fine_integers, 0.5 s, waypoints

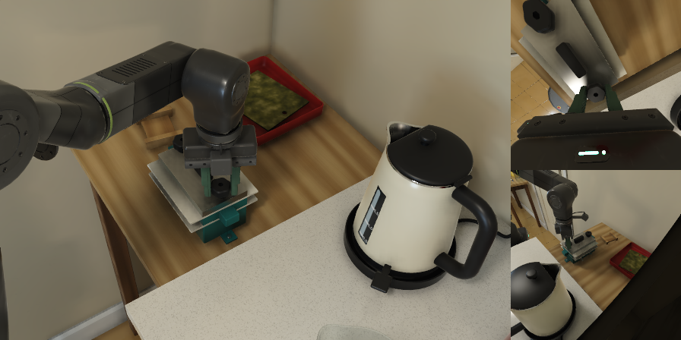R 395 -415 114, 0 0 -100, -19 -98 0, 33. Camera -223 -273 838, 65 -21 -73, -28 -96 3
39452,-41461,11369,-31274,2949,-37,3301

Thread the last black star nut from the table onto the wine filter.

39327,-41433,11389,-30432,7745,-11,4301
